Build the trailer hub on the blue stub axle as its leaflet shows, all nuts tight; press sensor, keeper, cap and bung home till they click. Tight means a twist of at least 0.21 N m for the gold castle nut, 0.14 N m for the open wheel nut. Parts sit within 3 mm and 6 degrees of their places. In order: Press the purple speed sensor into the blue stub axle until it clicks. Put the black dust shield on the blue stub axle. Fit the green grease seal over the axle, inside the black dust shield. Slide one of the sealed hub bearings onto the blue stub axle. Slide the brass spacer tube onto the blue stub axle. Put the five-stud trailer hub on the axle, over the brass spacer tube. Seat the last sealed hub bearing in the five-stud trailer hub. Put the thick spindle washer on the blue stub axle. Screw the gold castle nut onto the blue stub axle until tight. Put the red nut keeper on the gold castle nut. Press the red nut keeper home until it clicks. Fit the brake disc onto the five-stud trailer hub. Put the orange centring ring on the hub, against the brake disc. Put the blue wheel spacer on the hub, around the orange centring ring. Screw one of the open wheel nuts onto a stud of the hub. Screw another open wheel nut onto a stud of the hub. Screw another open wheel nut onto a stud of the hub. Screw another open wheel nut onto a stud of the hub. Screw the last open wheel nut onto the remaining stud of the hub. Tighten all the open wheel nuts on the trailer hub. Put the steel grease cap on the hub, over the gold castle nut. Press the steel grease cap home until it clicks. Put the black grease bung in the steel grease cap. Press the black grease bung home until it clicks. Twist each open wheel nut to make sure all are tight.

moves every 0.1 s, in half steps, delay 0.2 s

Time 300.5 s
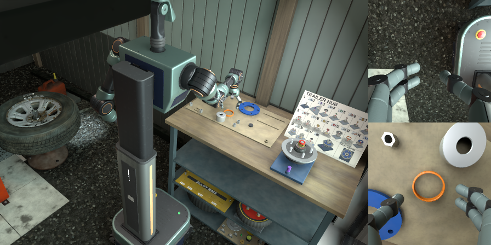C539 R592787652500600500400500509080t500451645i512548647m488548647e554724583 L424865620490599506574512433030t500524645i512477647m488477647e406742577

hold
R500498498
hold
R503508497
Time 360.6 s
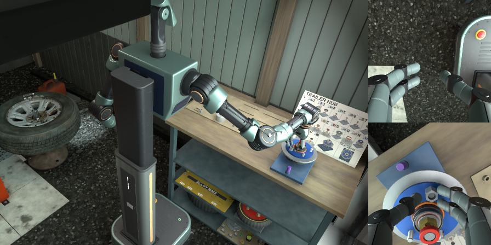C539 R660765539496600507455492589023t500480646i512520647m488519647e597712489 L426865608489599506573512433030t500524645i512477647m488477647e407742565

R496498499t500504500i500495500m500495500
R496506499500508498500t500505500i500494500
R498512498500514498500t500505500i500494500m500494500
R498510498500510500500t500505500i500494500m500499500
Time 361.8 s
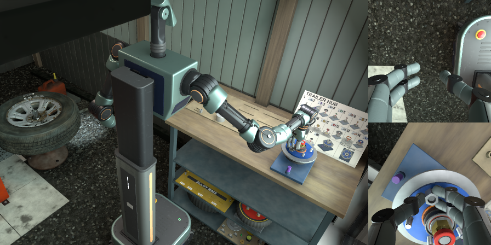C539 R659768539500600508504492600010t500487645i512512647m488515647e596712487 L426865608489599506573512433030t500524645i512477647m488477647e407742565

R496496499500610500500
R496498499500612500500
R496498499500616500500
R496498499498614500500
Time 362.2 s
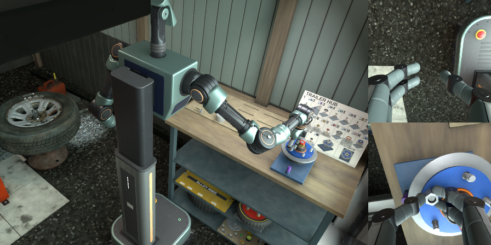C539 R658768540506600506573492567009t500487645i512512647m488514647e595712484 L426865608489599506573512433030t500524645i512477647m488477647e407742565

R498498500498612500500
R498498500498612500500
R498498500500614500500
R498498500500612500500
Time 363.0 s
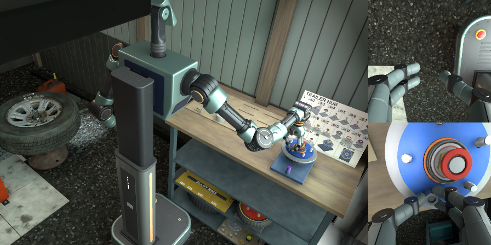C539 R659768541505600494563493423009t500487645i512512647m488513647e595717492 L426865608489599506573512433030t500524645i512477647m488477647e407742565

R500498498500612500500
R500498498500614500500
R500498498500610500500
R498498498498576500500
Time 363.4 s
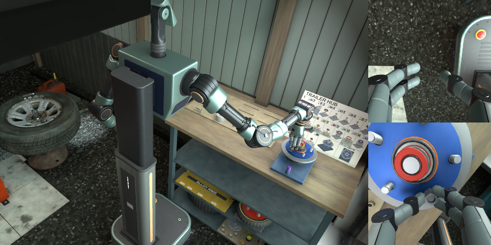C539 R659768541499600492487492401009t500486645i512511647m488513647e596718498 L426865608489599506573512433030t500524645i512477647m488477647e407742565

hold
R496498499500508500500
hold
hold
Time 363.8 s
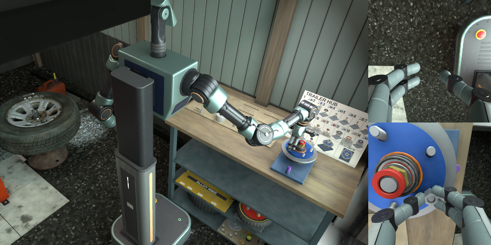C539 R660768540495600493446491416009t500486645i512511647m488513647e597717500 L426865608489599506573512433030t500524645i512477647m488477647e407742565

R494496499t500509497i500494498m500493498
R494494499500494500500t500504499i500497499m500497499
R492488500500476500500t500499500i500501500m500501500
R492484500500452500500t500498500i500502500m500502500
R492484502500424500500t500498500i500503500m500504500
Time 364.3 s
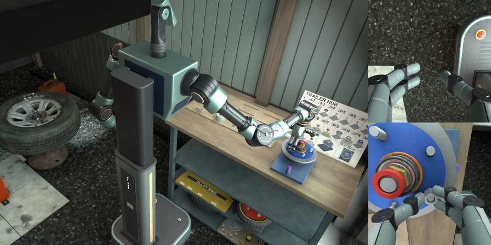C539 R660768540496600493446492416010t500486646i512512647m488513647e597717500 L426865608489599506573512433030t500524645i512477647m488477647e407742565

R495488503500402500500t500497499i500504500m500504500
R496494501500392500500t500496499i500506499m500505499
R496498499502390500500t500497500m500503500
R495498497502392500500t500499500i500503500
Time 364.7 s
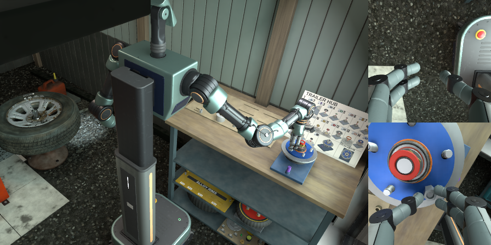C539 R659766541499600492493492401017t500482646i512515647m488517647e596717498 L426865608490599506573512433030t500524645i512477647m488477647e407742565

R495498497500388500500
R495496497500390500500
R495496497500388500500
R495498495500388500500
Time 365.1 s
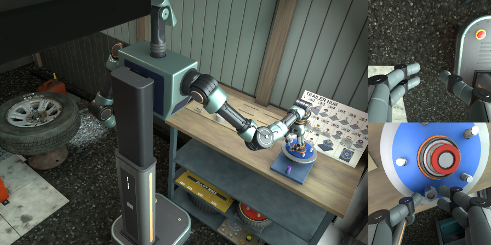C539 R659766540505600494566492425023t500479645i512520647m488520647e595717493 L426865608489599506573512433030t500524645i512477647m488477647e407742565

R497498495500388500500
R497496497502390500500
R500496498502390500500
R499498496500388500500
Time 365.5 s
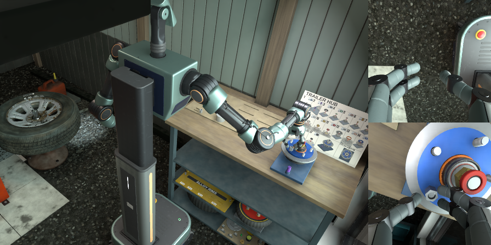C539 R658766540508600499600492496023t500479645i512519647m488520647e595714487 L426865608490599506573512433030t500524645i512477647m488477647e407742565

R501498496500388500500
R500498498500388500500
R502498498500390500500
R502498498500388500500
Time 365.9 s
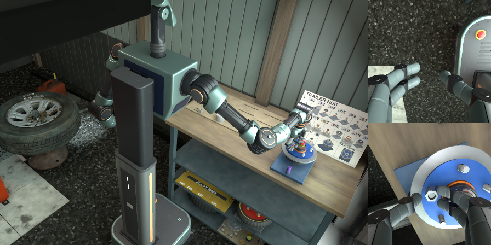C539 R658766539506600506573492568023t500479645i512519647m488519647e595711483 L426865608489599506573512433030t500524645i512477647m488477647e407742565

R502496500500390500500
R500498500500388500500
R500498502500396500500
R498498502500434498500
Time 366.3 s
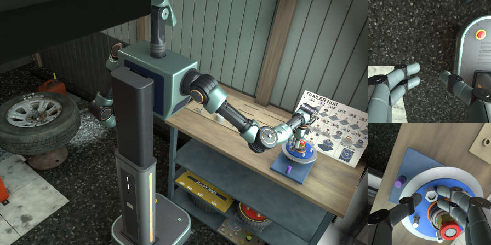C539 R659766539500600508502492600023t500479645i512519647m488519647e596711486 L426865608489599506573512433030t500524645i512477647m488477647e407742565

R498496500500474498500
hold
hold
R498506498500494500500t500504500i500496500m500495500
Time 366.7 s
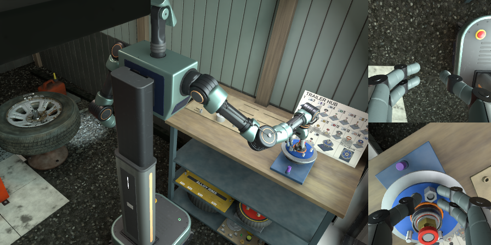C539 R659766539496600507454492589023t500479645i512519647m488519647e597712489 L426865608489599506573512433030t500524645i512477647m488477647e407742565

R500514498500488500500t500505500i500495500m500494500
Rt500505500i500495500m500494500
R498502498t500505500i500495500m500500499
R497498497500506500500t500505500i500499500m500501499
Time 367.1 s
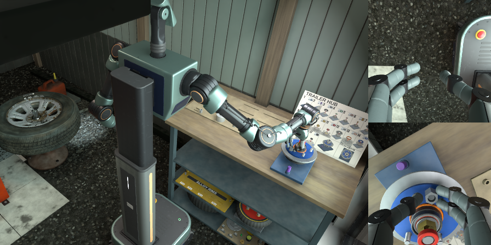C539 R659767539496600507451492587017t500482645i512517647m488517647e597713490 L426865608489599506573512433030t500524645i512477647m488477647e407742565

R497498497500518500500t500501499i500498499m500496499
R496498499500554500500t500504498i500495498m500491498
R494498499500590500500t500506497i500493497m500489497
R493498497500606500500m500491497
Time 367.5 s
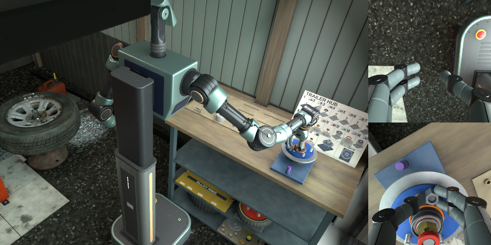C539 R660768539496600507454492589013t500486646i512515647m488517647e596713490 L426865608489599506573512433030t500524645i512477647m488477647e407742565

R493498497500610500500t500508497i500493498m500491497
R496498499500610500500t500509496i500493497
R496498499498610500500
R496496501498610500500i500492497m500490496
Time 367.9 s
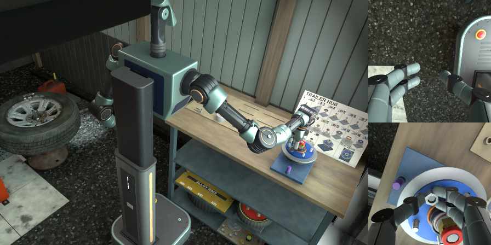C539 R659768539502600508523492597010t500486645i512513646m488514647e595712485 L426865608489599506573512433030t500524645i512477647m488477647e407742565

R496496501500612500500m500490497
R496496501500612500500
R496498501500612500500t500507497i500494498m500492497
R496498501500616500500t500509497i500493498
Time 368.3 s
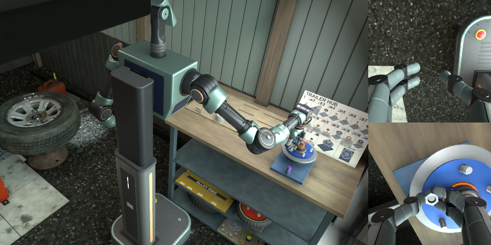C539 R658768540507600504586492551010t500487645i512513646m488514647e595713485 L426865608489599506573512433030t500524645i512477647m488477647e407742565

R498496500500618500500m500491497
R498498500500618500500
R498498500498618500500t500510496
R498498500498618500500
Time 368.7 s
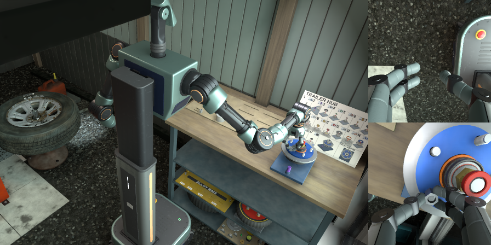C539 R659768540508600498596492473010t500486645i512513646m488513647e594715489 L426865608489599506573512433030t500524645i512477647m488477647e407742565

R500498500500616500500
R500498498500614500500
R500498498500618500500
R500498498498616500500
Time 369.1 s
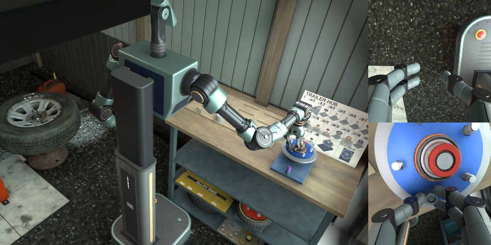C539 R659768541504600493544492410009t500486645i512513646m488513647e595718495 L426865608489599506573512433030t500524645i512477647m488477647e407742565

R500498498498616500500
R500498498500586500500
R498498498500542500500
hold
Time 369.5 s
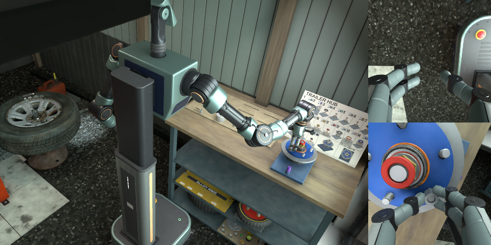C539 R660768541497600492462492408009t500486645i512512646m488513647e596718500 L426865608489599506573512433030t500524645i512477647m488477647e407742565

Rt500507497i500496498m500495498
Ri500495498m500494498
R496496499t500504499i500498499m500497499
R495496497t500501500i500500501m500499500
R493492497500486500500t500499500i500502500m500502500
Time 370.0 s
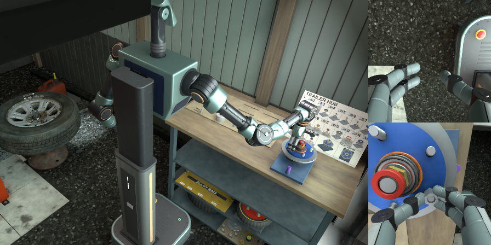C539 R660768540495600493446492416010t500486645i512513646m488513647e597717500 L426865608489599506573512433030t500524645i512477647m488477647e407742565

R494484499500464500500t500498500i500503500m500503500
R494484499500434500500t500497500i500504500m500504500
R496488501502406500500t500496499i500505500m500505500
R496494501502388500500t500496499
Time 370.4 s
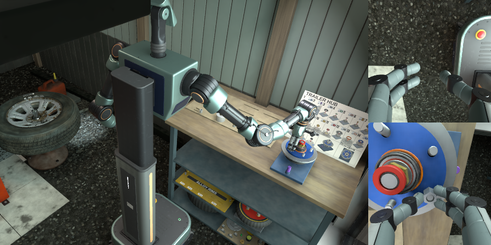C539 R659767540496600493456491411015t500483646i512515647m488515647e597717499 L426865608489599506573512433030t500524645i512477647m488477647e407742565

R494496501500384500500t500498500
R494498499500384498500
R495498497500386500500
R495496495500382500500
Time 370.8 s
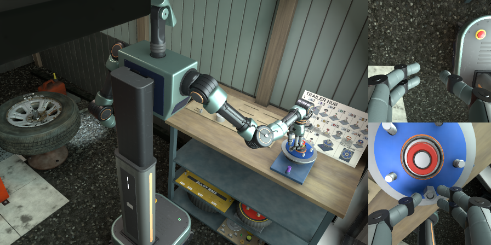C539 R659766541502600492529492405023t500479645i512519647m488519647e596717496 L426865608489599506573512433030t500524645i512477647m488477647e407742565

R495496495502386500500
R495498495502382500500
R497498497500384500500
R499498496500382500500
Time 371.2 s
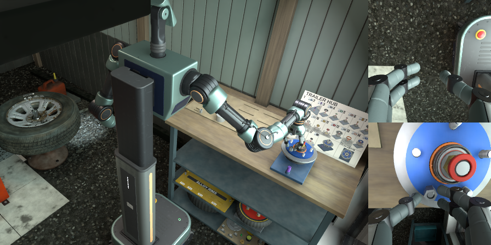C539 R658766540508600496590492457023t500479646i512520647m488520647e595715489 L426865608489599506573512433030t500524645i512477647m488477647e407742565

R500496498500384500500
R499498496500388500500
R499498496500390500500
R500498498500414500500
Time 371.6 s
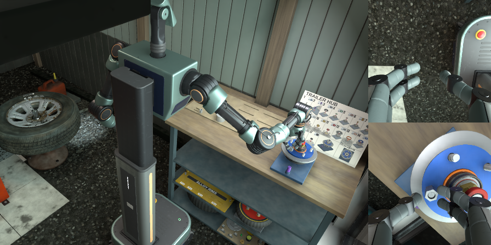C539 R658766539508600503592492539023t500479646i512519647m488520647e595712484 L426865608490599506573512433030t500524645i512477647m488477647e407742565

R500498500500454500500
hold
hold
R498496498
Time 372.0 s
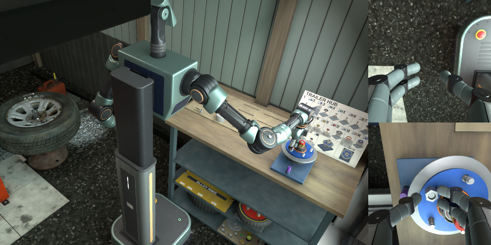C539 R659766539504600507554492584023t500479646i512519647m488519647e595711484 L426865608489599506573512433030t500524645i512477647m488477647e407742565

R498500498500496500500t500506500i500495500m500494500
R498510500500488500500
R498512500500486500500t500506500i500495500m500494500
Rt500506500i500501500m500499500
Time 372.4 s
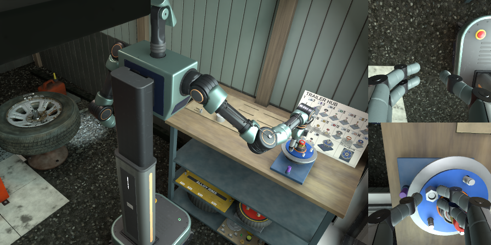C539 R659766539504600507552492585018t500482646i512518647m488517647e595711484 L426865608489599506573512433030t500524645i512477647m488477647e407742565

R496500499500502500500t500506500i500501500
R496500499500510500500t500502499i500497499m500496499
R496500501500534500500t500505497i500492498m500492497
R497500503500568500500t500508496i500489497m500488496
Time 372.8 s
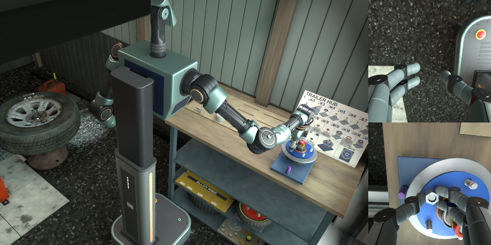C539 R659768539504600507549492587012t500487646i512517647m488516647e595712484 L426865608490599506573512433030t500524645i512477647m488477647e407742565

R495500503500590500500t500510496
R494498501500598500500t500510496i500491497
R496498501500602500500
R497498503500604500500
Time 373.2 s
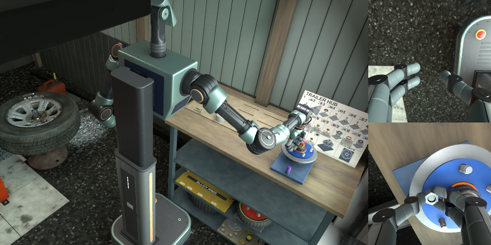C539 R658768539507600504585492553010t500487645i512514646m488513647e595712484 L426865608489599506573512433030t500524645i512477647m488477647e407742565

R497498503500602500500
R498498502500602500500
R498498502500600500500
R498498502500602500500
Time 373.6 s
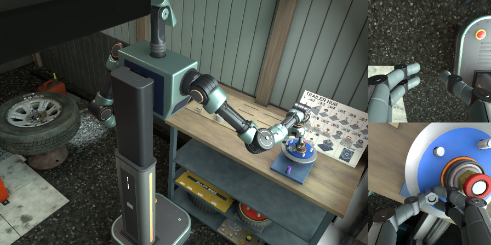C539 R658768540508600499598492482009t500487645i512514646m488513647e594715487 L426865608489599506573512433030t500524645i512477647m488477647e407742565

R500498500500602500500
R500498500500602500500
R500498500498580500500
R498498498498540500500
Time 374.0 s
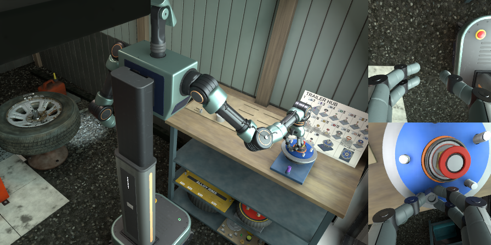C539 R659768541505600494560492420009t500487645i512514646m488513647e595717493 L426865608489599506573512433030t500524645i512477647m488477647e407742565

hold
hold
R500498490500482500500
R502498481500466500500
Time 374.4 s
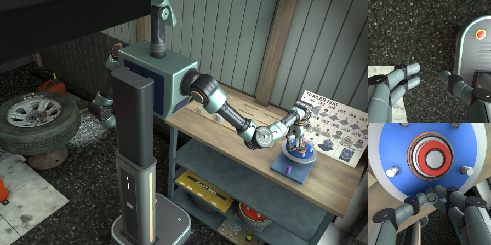C539 R659768541503600492537492407009t500487645i512514646m488513647e595718496 L426865608489599506573512433030t500524645i512477647m488477647e407742565

R509498474500452498500
R514498468500442498500t500512495i500493497m500493497
R519498465500434500500
R524498468500430500500
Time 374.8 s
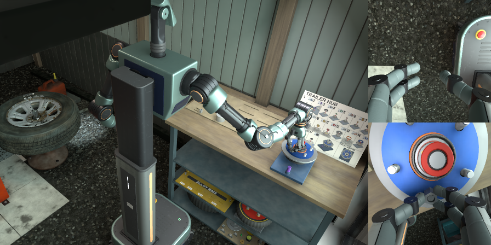C539 R660768538505600493559492420009t500486646i512513646m488512647e595717493 L426865608490599506573512433030t500524645i512477647m488477647e407742565

R529498471500428500500
R533498474500428500500
R535498480500432498500
R533498485500436498500
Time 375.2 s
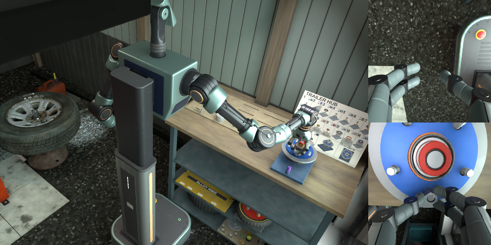C539 R665768532506600497590493457009t500486646i512513646m488512646e596713489 L426865608490599506573512433030t500524645i512477647m488477647e407742565

R530498489500444498500
R525498494500456498500
R516498497500474498500
hold
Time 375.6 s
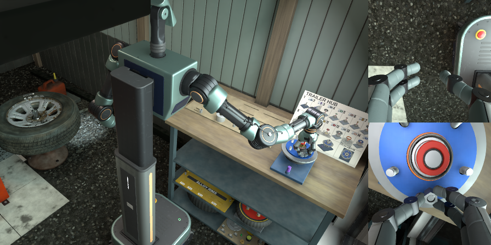C539 R671768530507600500600492497009t500486646i512513646m488512646e598712491 L426865608490599506573512433030t500524645i512477647m488477647e407742565

hold
Rt500508497i500495499m500494498
Rt500503499i500498499m500498499
Rt500499500i500501500m500501500
Rt500498500i500502500m500502500
Rt500497500i500504500m500504500
Rt500497500i500505500m500505500
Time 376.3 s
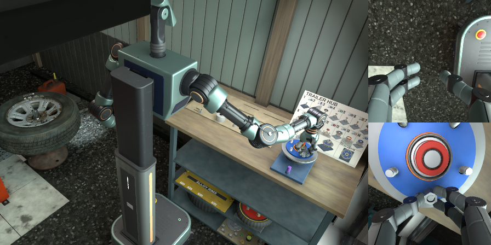C539 R673768530508600500600492505011t500485646i512514646m488512647e598712492 L426865608490599506573512433030t500524645i512477647m488477647e407742565

Rt500491499i500510500m500510500
Ri500506500m500508500
Rt500495499
Rt500499500
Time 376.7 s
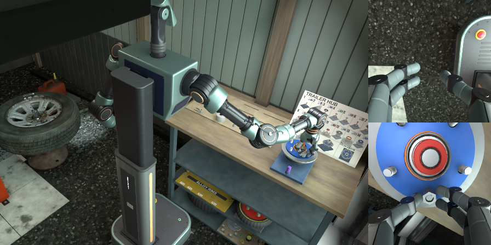C539 R673768530508600500600492505022t500480646i512519646m488518646e598712492 L426865608489599506573512433030t500524645i512477647m488477647e407742565

hold
hold
R498492498
R496466499
R495436503500500502500
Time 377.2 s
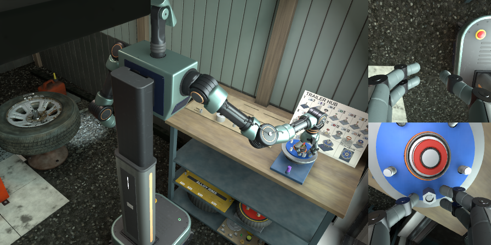C539 R673768530508600500600492505031t500475645i512523646m488523647e598712492 L426865608489599506573512433030t500524645i512477647m488477647e407742565

R485414516
R477416527500496502500
R471450535498474500500
R466488542498448500500
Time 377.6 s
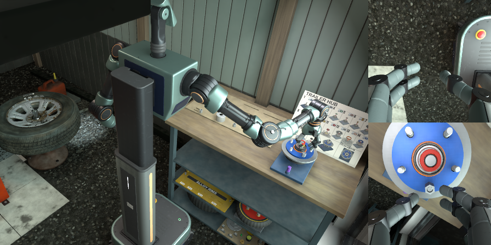C539 R671755532507600500600493505031t500475645i512523646m488523647e600708490 L426865608489599506573512433030t500524645i512477647m488477647e407742565

R459512556498436500500
R452520570498432500500
R445520577498432500500
R445518577498432500500
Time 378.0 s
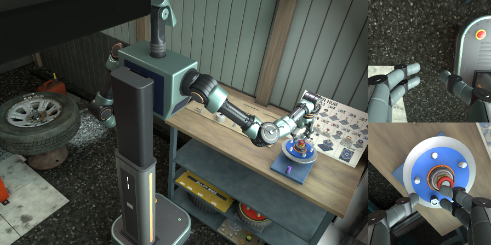C539 R664753542507600501591493541031t500475645i512523646m488523647e600710492 L426865608489599506573512433030t500524645i512477647m488477647e407742565

R445518577498430500500
R445520577498432498500
R443522578498432498500
R445520575498432500500
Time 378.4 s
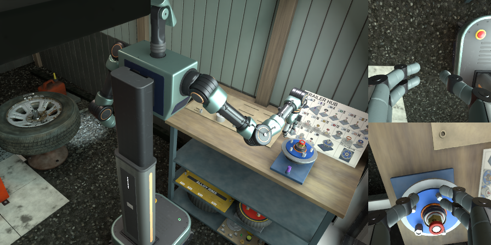C539 R653758559506600503560495579031t500475645i512523646m488523647e596719502 L426865608489599506573512433030t500524645i512477647m488477647e407742565

R447518575496432501500
R447520577498432500500
R447520575498432500500
R447520575498432498500
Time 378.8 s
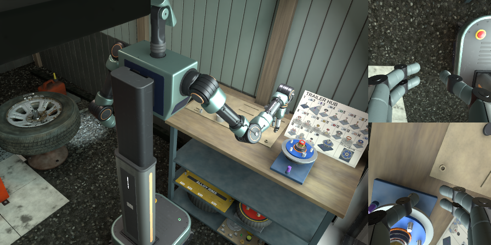C539 R642763575504600503515497599031t500475645i512523646m488523647e589728516 L426865608489599506573512433030t500524645i512477647m488477647e407742565

R447520575498432498500
R445520577498430500500
R445520575498430500500
R447520575498432498500
